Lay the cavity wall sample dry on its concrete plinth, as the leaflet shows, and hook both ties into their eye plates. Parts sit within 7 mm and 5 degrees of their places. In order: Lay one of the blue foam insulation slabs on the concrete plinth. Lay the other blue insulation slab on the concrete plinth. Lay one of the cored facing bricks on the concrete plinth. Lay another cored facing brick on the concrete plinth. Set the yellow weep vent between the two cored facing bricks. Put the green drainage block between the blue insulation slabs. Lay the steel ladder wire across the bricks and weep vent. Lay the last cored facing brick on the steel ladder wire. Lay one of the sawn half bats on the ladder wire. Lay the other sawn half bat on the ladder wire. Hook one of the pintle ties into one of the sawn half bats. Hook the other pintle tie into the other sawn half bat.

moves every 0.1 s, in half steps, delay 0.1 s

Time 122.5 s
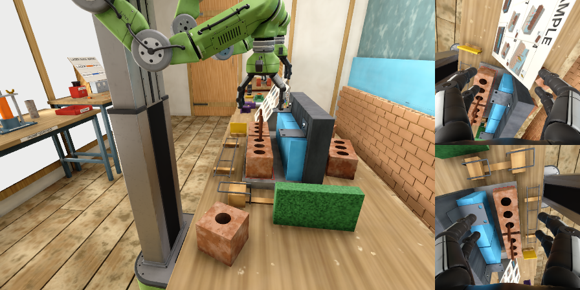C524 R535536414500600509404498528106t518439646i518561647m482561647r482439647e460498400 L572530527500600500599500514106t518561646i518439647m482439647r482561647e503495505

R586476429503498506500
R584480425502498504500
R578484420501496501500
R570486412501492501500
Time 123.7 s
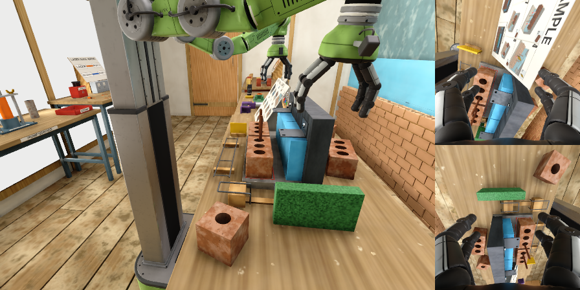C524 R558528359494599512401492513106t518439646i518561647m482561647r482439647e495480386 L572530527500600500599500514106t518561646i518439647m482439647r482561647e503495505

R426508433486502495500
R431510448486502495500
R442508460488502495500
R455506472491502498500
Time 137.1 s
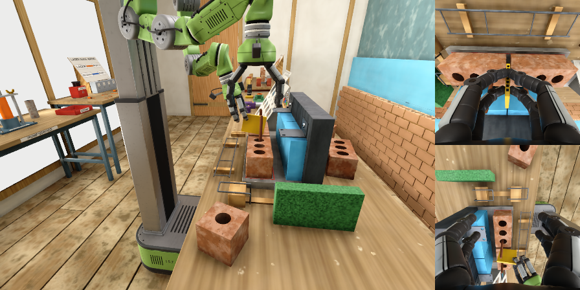C524 R525530392500600500401500514106t518439646i518561647m482561647r482439647e465484438 L523561457534594495516500599000t518505643i518495644m482491646r482510646e472512530

Lt500503501i500497501m500505498r500495498
L499498504i500497501
Lr500494498
Lt500496498i500505498m500511495r500488495
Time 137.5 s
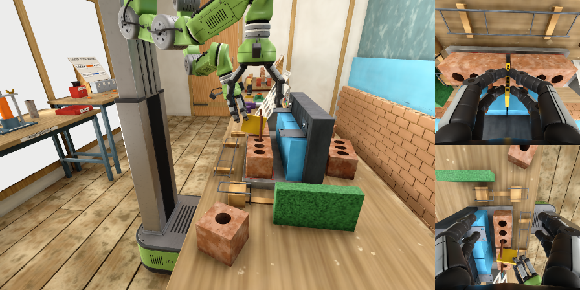C524 R525530392500600500401500514106t518439646i518561647m482561647r482439647e465484438 L523561457534594495516500599000t518508645i518492645m482490647r482511647e472512530

L497498503t500487494i500518491m500524488r500476488
Lt500480489i500529482m500534479r500466479
Lt500484492i500523487m500529483r500471484
Lt500492496i500513493m500520490r500480490
L499502501t500499500i500503499m500510496r500490496e500488500
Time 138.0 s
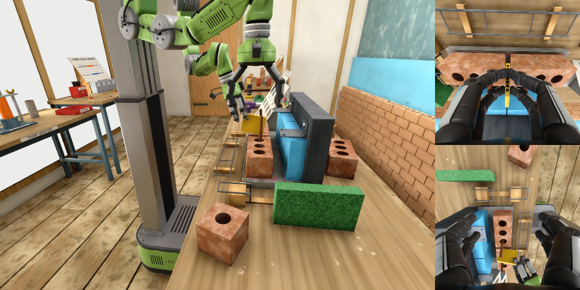C524 R525530392500600500401500514106t518439646i518561647m482561647r482439647e465484438 L523560457534594495516500599000t518505644i518495644m482491646r482509646e472512531

L499512504502502504500t500503501i500497501m500505498r500495498e503488497
L497524506503502506500e504496496
L497536506503502506500t500502500e503506497
L499540501t500494497i500509496m500515493r500485493e503506497
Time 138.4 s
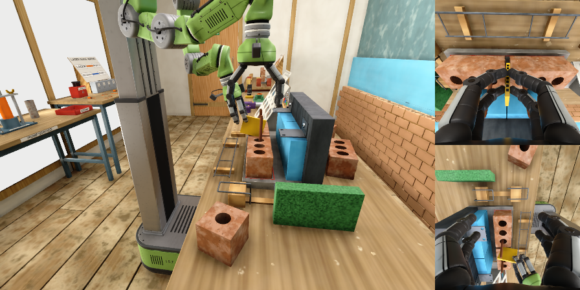C524 R525530392500600500401500514106t518439646i518561647m482561647r482439647e465484438 L523563457531595496517499599000t518508645i518492645m482490647r482511647e472511530

Re500498500 L499544501t500485492i500522488m500527485r500473485e500510500
L497546503t500480489i500528483m500534479r500466480
L497546503t500486492i500520488m500528484r500473485
L499546501t500494497i500510495m500518491r500482492
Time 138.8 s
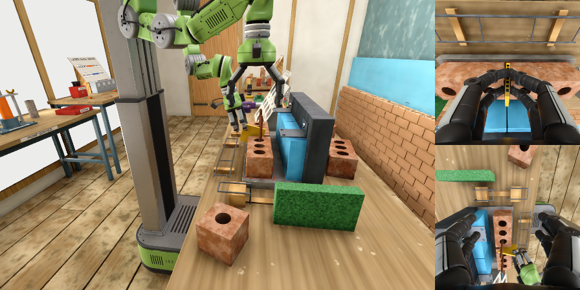C524 R525530392500600500401500514106t518439646i518561647m482561647r482439647e465483438 L523573457530595497517498598000t518505644i518495644m482491646r482509646e472512530

L499546501t500501500i500500501m500508497r500492497
L497542503t500503501i500497501m500505498r500495498
L499530501i500497501m500506498
L499520504r500494498
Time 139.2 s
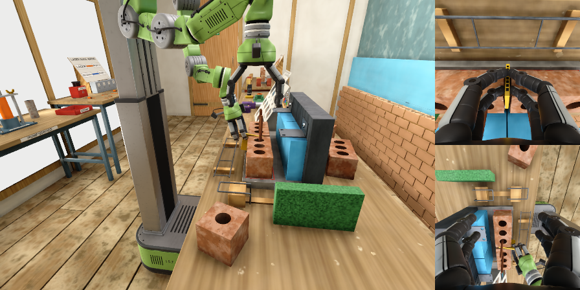C524 R525530392500600500401500514106t518439646i518561647m482561647r482439647e465483438 L523583457530595497517498598000t518508644i518493645m482490647r482510647e473514529

L500508503t500494497i500509496m500515493r500485493
Lt500485492i500521488m500527485r500473486
Lt500480489i500528482m500534479r500467479
Lt500486493i500520488m500527485r500473485
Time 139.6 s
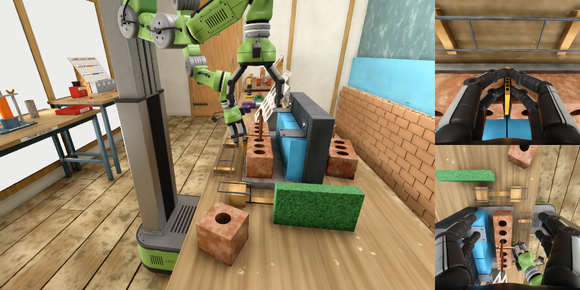C524 R525530392500600500401500514106t518439646i518561647m482561647r482439647e465483438 L523585457530595496517498598000t518506643i518495644m482491646r482509646e473514529

Lt500493496i500512494m500520490r500481490
Lt500497497i500508496m500516492r500484492
Lt500506500i500496500m500505497r500495497
Lt500514502i500486503m500495500r500505500
Lt500515503i500483504m500492501r500507501
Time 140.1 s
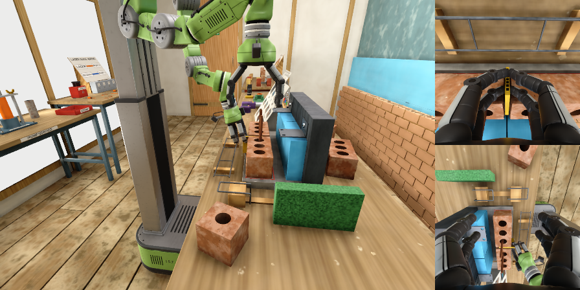C524 R525530392500600500401500514106t518439646i518561647m482561647r482439647e465483438 L523585457530595496517498598000t518507643i518495643m482491646r482510646e473514529

Lt500510503i500487504m500492501r500508501
Lt500503501i500495501r500505500
L489498503t500499500m500498500r500502500
L476498505t500498500i500501500
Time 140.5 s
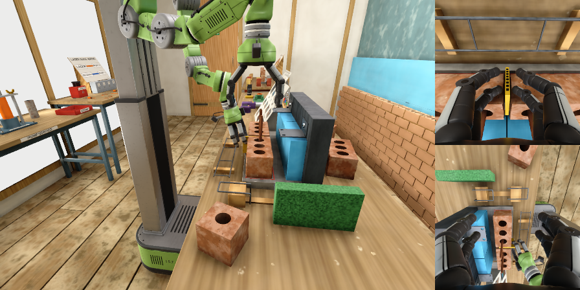C524 R525530392500600500401500514106t518439646i518561647m482561647r482439647e465483438 L523585458530595496517498598026t518521646i518479647m482483647r482517647e473514529

L472500507t500498500i500502500m500501500
L476500508500498500500r500499500
L483502506500492500500t500499500
L492504506500488497500
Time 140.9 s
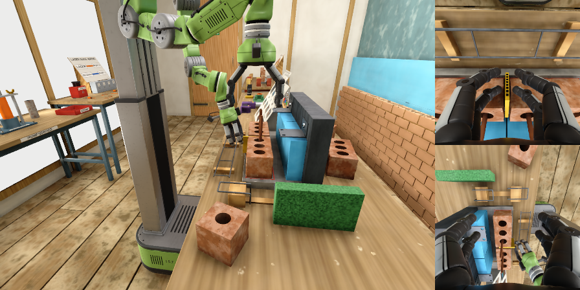C524 R525530392500600500401500514106t518439646i518561647m482561647r482439647e465483438 L518585458530595497517498599022t518519646i518481647m482483647r482518647e471514532

L498504509498484496500t500499500
L495504512498480496500
L495506512498478496500t500499500i500501499
L496504510497480497500
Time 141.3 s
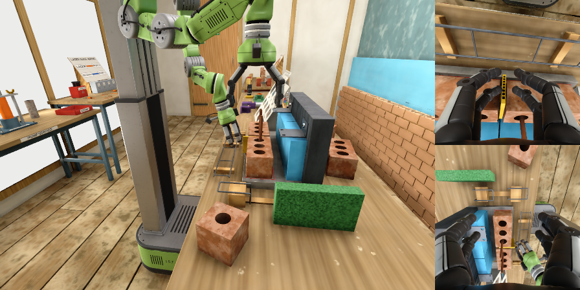C524 R525530392500600500401500514106t518439646i518561647m482561647r482439647e465483438 L517586460533594500505499600021t518518646i518482647m482483647r482517646e470514532

L502502507497486497500i500501500
L511502502
L520502499
L525502499
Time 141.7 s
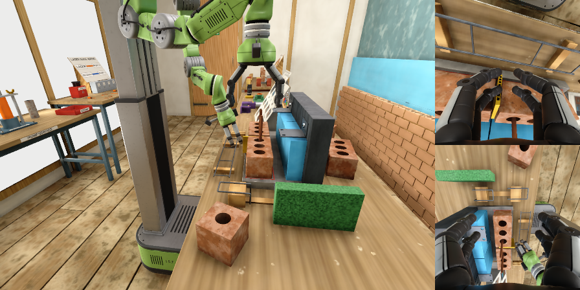C524 R525530392500600500401500514106t518439646i518561647m482561647r482439647e465483438 L519587461534594502495500600019t518517646i518482647m482483647r482517646e471514531

L523500499500500500500
L517498499
L508498500
hold
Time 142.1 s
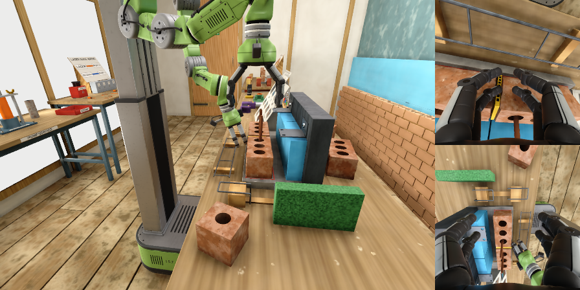C524 R525530392500600500401500514106t518439646i518561647m482561647r482439647e465483438 L523588460534594502495500600019t518517646i518483647m482483647r482517646e472514529

L492494503
L480488504
L468484506
L462482509
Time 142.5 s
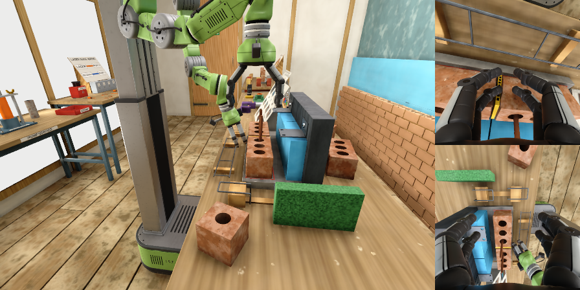C524 R525530392500600500401500514106t518439646i518561647m482561647r482439647e465483438 L521586460534594502495500600019t518517646i518483647m482483647r482517646e471514531

L471484508
L485492505
hold
hold
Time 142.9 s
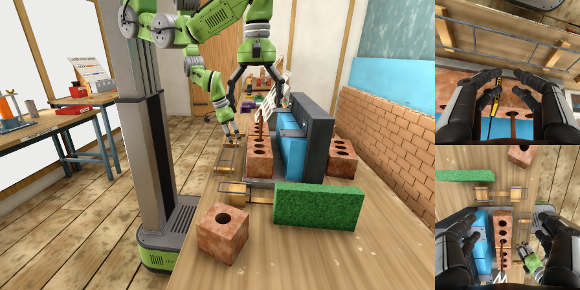C524 R525530392500600500401500514106t518439646i518561647m482561647r482439647e465483438 L516584462535594502495500600019t518517646i518483647m482483647r482517646e470514533

hold
hold
hold
Rt500504500i500498500m500498499r500503499
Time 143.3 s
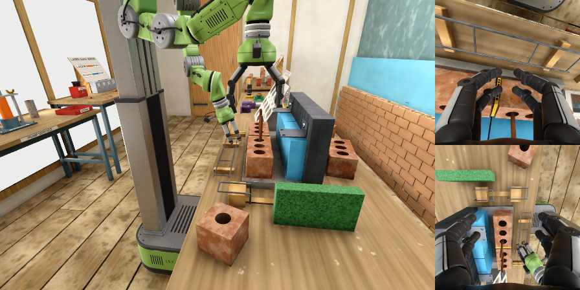C524 R525530392500600500401500514106t518439646i518561647m482561647r482439647e465483438 L516584461534594502495500600019t518517646i518483647m482483647r482517646e470514533

Rt500519502r500514502
Rt500522502i500499500
Rt500522501r500514501
Rt500521499r500514500
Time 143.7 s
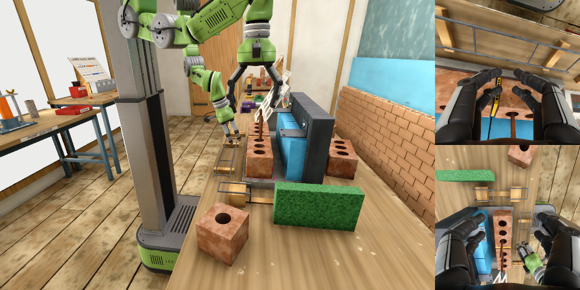C524 R525530392500600500401500514086t518457648i518559646m482559646r482450649e465483438 L516584461534594502495500600019t518517646i518483647m482483647r482517646e470514533

Rt500519499r500514500
Rt500516499r500511500
Rt500514499r500510500
Rt500511499r500510500
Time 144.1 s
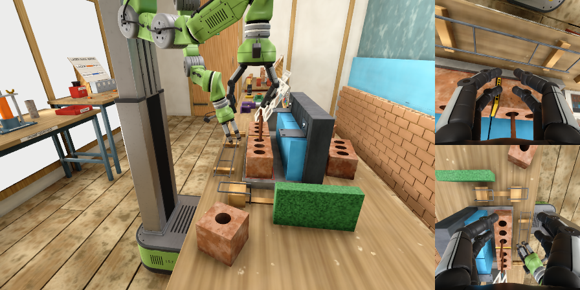C524 R525530392500600500401500514064t518480647i518559646m482559646r482465648e465483438 L516584461534594502495500600019t518517646i518483647m482483647r482517646e470514533

Rr500510500
Rr500509500
Rr500509499
Rr500510499
